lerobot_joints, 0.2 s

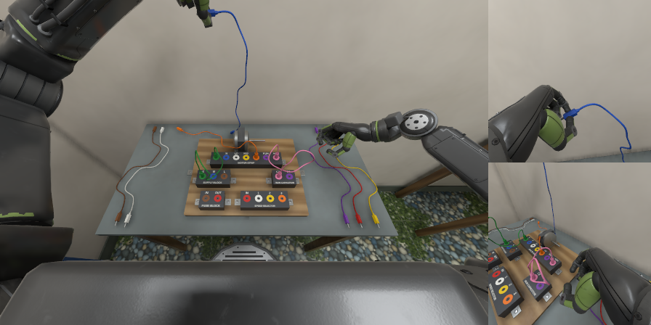R joints 32 71 -36 103 111 -55 0, 434 -260 151, -25 54 -81, 91 42 0, 12, tips 17 28 107, 17 66 108, 7 43 74, -10 40 66, -21 39 59. L joints 100 27 -67 98 43 -92 75, 594 85 448, 45 -11 -89, -88 -22 -42, 0, tips 17 -36 105, 19 -57 107, 6 -45 63, -10 -43 56, -22 -42 51. Torso joints 427. Base. Head 0 56. Camera 94 -2 583, 56 0 -83, 0 -100 0
{"right_j1.pos": 32.4, "right_j2.pos": 71.2, "right_j3.pos": -35.6, "right_j4.pos": 102.9, "right_j5.pos": 110.6, "right_j6.pos": -55.3, "right_j7.pos": -0.3, "right_grip.pos": 12, "right_thumb_x.pos": 17.4, "right_thumb_y.pos": 27.7, "right_thumb_z.pos": 106.7, "right_index_x.pos": 17.4, "right_index_y.pos": 66.0, "right_index_z.pos": 107.9, "right_middle_x.pos": 6.6, "right_middle_y.pos": 43.1, "right_middle_z.pos": 74.3, "right_ring_x.pos": -9.9, "right_ring_y.pos": 40.1, "right_ring_z.pos": 65.9, "right_little_x.pos": -21.5, "right_little_y.pos": 38.8, "right_little_z.pos": 59.2, "left_j1.pos": 100.2, "left_j2.pos": 27.2, "left_j3.pos": -67.2, "left_j4.pos": 97.6, "left_j5.pos": 42.9, "left_j6.pos": -91.9, "left_j7.pos": 74.7, "left_grip.pos": 0, "left_thumb_x.pos": 17.5, "left_thumb_y.pos": -36.1, "left_thumb_z.pos": 105.3, "left_index_x.pos": 18.6, "left_index_y.pos": -56.6, "left_index_z.pos": 107.1, "left_middle_x.pos": 6.5, "left_middle_y.pos": -45.3, "left_middle_z.pos": 62.5, "left_ring_x.pos": -9.9, "left_ring_y.pos": -43.3, "left_ring_z.pos": 55.7, "left_little_x.pos": -21.9, "left_little_y.pos": -41.9, "left_little_z.pos": 51.0, "t1.pos": 426.6, "forward.pos": 0.0, "left.pos": 0.0, "turn_left.pos": 0.0, "pan.pos": 0.1, "tilt.pos": 56.1}

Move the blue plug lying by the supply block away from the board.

{"right_j1.pos": 32.2, "right_j2.pos": 71.2, "right_j3.pos": -35.7, "right_j4.pos": 102.8, "right_j5.pos": 110.6, "right_j6.pos": -55.3, "right_j7.pos": -0.4, "right_grip.pos": 12, "right_thumb_x.pos": 17.3, "right_thumb_y.pos": 27.6, "right_thumb_z.pos": 106.7, "right_index_x.pos": 17.9, "right_index_y.pos": 65.5, "right_index_z.pos": 107.8, "right_middle_x.pos": 6.2, "right_middle_y.pos": 43.0, "right_middle_z.pos": 73.6, "right_ring_x.pos": -10.0, "right_ring_y.pos": 40.6, "right_ring_z.pos": 65.8, "right_little_x.pos": -21.2, "right_little_y.pos": 38.9, "right_little_z.pos": 58.8, "left_j1.pos": 102.8, "left_j2.pos": 27.9, "left_j3.pos": -66.8, "left_j4.pos": 93.4, "left_j5.pos": 44.8, "left_j6.pos": -90.2, "left_j7.pos": 72.2, "left_grip.pos": 0, "left_thumb_x.pos": 22.5, "left_thumb_y.pos": -59.2, "left_thumb_z.pos": 90.0, "left_index_x.pos": 23.7, "left_index_y.pos": -34.6, "left_index_z.pos": 91.1, "left_middle_x.pos": 6.5, "left_middle_y.pos": -44.6, "left_middle_z.pos": 63.3, "left_ring_x.pos": -10.0, "left_ring_y.pos": -43.6, "left_ring_z.pos": 55.5, "left_little_x.pos": -21.5, "left_little_y.pos": -41.9, "left_little_z.pos": 51.0, "t1.pos": 427.6, "forward.pos": 0.0, "left.pos": 0.0, "turn_left.pos": 0.0, "pan.pos": 0.1, "tilt.pos": 55.9}
